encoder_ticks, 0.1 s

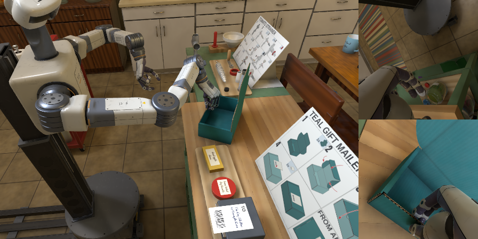R joints 80 8 -81 65 46 -102 88, 657 -61 65, -17 -5 -98, 77 -63 -10, 0, tips 15 39 125, 24 53 126, 6 53 125, -10 40 65, -21 39 59. L joints 73 60 -70 131 91 -71 -108, 438 138 124, 69 -32 -65, 72 35 60, 41, tips 15 -19 124, 24 -75 125, 6 -74 125, -10 -40 66, -21 -39 60. Torso joints 637. Base. Camera 294 -867 763, 19 72 -66, 96 -29 -4
2953,2136,1131,2783,2574,891,3052,0,15,39,125,24,53,126,6,53,125,-10,40,65,-21,39,59,2874,2735,1254,3539,3078,1242,821,41,15,-19,124,24,-75,125,6,-74,125,-10,-40,66,-21,-39,60,637,0,0,2048

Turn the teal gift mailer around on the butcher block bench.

2953,2136,1132,2784,2574,892,3052,1,19,67,111,20,38,119,5,43,119,-10,40,63,-21,39,57,2874,2735,1254,3539,3078,1242,821,40,15,-19,125,24,-75,125,6,-74,125,-10,-40,66,-21,-39,60,637,0,0,2048
